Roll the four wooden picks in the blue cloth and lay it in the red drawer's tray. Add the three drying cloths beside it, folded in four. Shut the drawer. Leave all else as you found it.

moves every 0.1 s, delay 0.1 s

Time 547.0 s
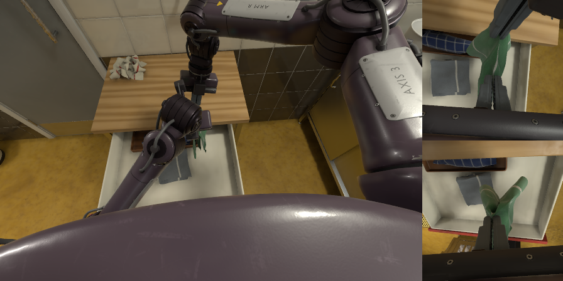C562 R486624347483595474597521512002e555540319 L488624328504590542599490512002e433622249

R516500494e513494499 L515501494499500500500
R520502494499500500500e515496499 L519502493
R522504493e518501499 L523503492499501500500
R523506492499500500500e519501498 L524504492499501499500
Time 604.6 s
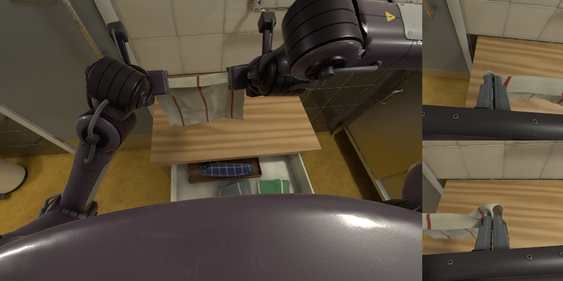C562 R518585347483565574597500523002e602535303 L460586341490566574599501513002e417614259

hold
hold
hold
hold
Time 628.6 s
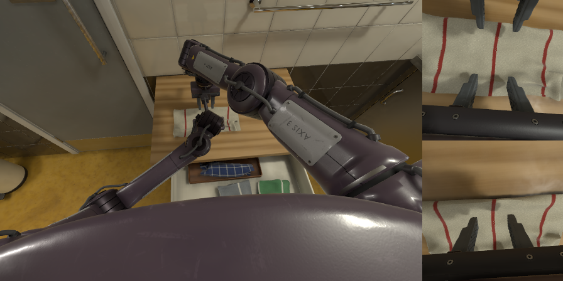C562 R494656375501600494599500512044e523564311 L496658353494585553599500512044e436618261

R502506496501500500500 L500504500503500500500
R502507496502500500500 L500505500503501500500
R502509496503500501500 L500507500504501501500
R502511496503500501500 L500507500505500501500
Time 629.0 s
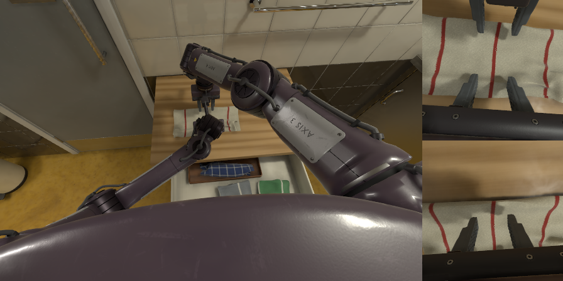C562 R494660375501600496599500512044e525565312 L496661354493582557599500511044e434617261

R503510496502501500500 L500506500505500501500
R502508497502501500500 L501505500504500500500
R501506497502500501500 L500504499503500500500
R501504496 L500503499
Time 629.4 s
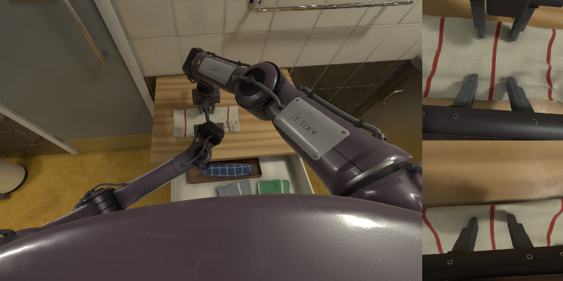C562 R494665375500600499599500511044e527566312 L496663354493578562599500511044e432617262

R502501497501500500500 L500501499501500500500
hold
hold
hold
hold
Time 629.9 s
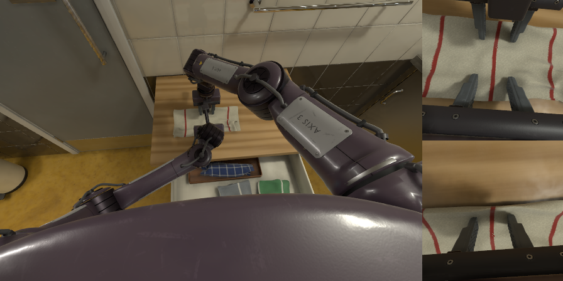C562 R494665375500600500599500511044e528566312 L496664354493578563599500511044e432617262

L501499499
R503498495
L502499499
hold
hold
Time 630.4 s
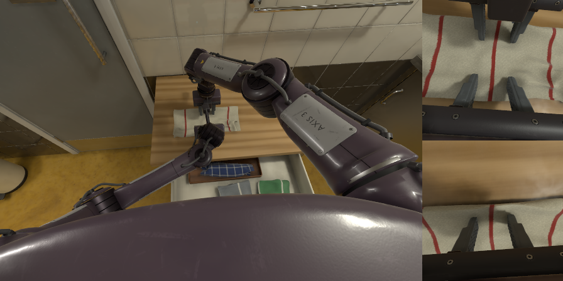C562 R495665374500600500599500512044e529565313 L496664354493578562599500511044e432617262

hold
R501499497 L499500500
R501501497 L500501501
R502502497 L500502501
R502503497 L500502501
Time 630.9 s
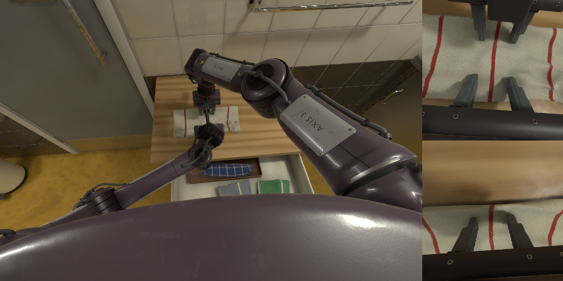C562 R495666374500600500599500512044e529566313 L496664355493578563599500511044e433617262

R502503497 L500503501
R501503497
hold
hold
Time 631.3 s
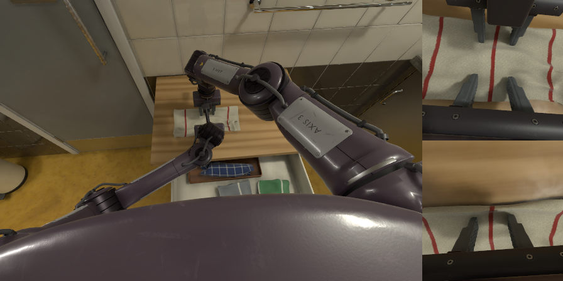C562 R495666375500600500599500511044e528567313 L496664356493577563599500511044e433617263

R501503497500500500497 L500503500500500501497
hold
R501502497
L499504500499500500500
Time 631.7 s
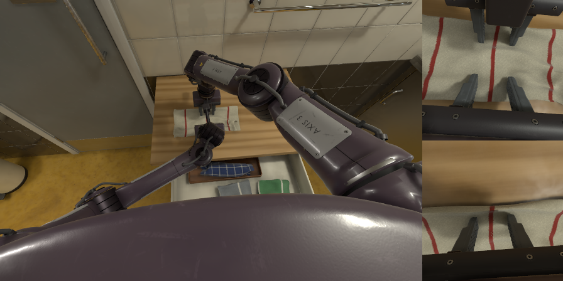C562 R495666375500600500599500511042e528567313 L496664356493577563599500511043e433617263

R502502497499500500497 L499504500499500500497
hold
R501502497500500500497 L499503499499500501497
hold
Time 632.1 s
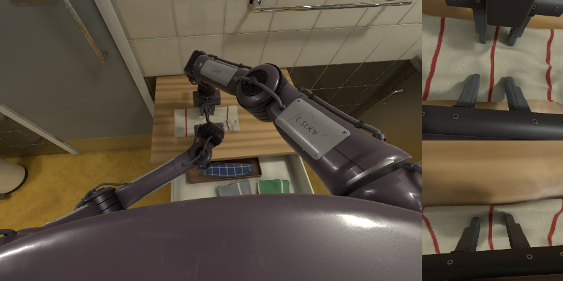C562 R495666375500600500599500511036e527567313 L496664356493577563599500511036e433617263

R501502497500500500497 L500504499500500500497
hold
R501501497500500500497 L499504499499500501497
hold
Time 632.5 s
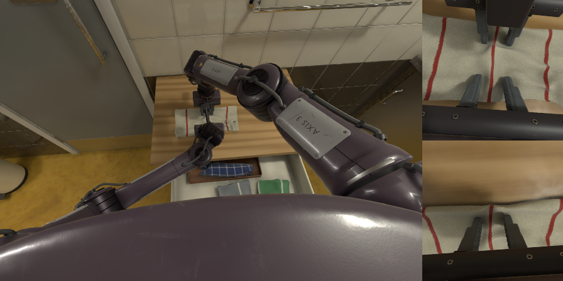C562 R495666375500600500599500511031e528567313 L496664356493577563599500511030e433617263

R502502497500500500497 L500504499499500501497
hold
R501502497500500500497 L499504499499500500497
hold
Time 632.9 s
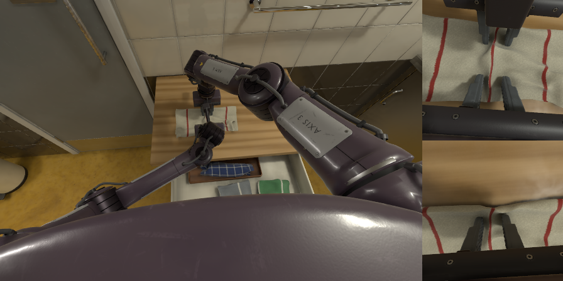C562 R495666375500600500599500511025e528567313 L496664356493577563599500511025e433617263

R501503497500500500497 L499505499500500501497
hold
R501503497500500500497 L499505499499500500497
hold
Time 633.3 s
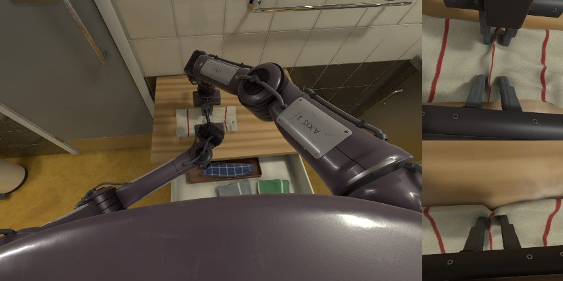C562 R495666375500600500599500511020e528567313 L496664356493577564599500511020e433617263

R501503497499500500497 L499505499499500501497
hold
R501503497500500500497 L499505498499500501497
hold
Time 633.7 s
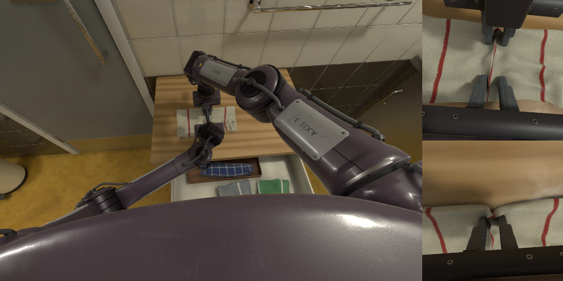C562 R495666375500600500599500511015e527568313 L496664356493577563599500511015e433617263

R502503497500500500497 L499505499499500500497
hold
R501502497500500500497 L499505499499500501497
R501503497
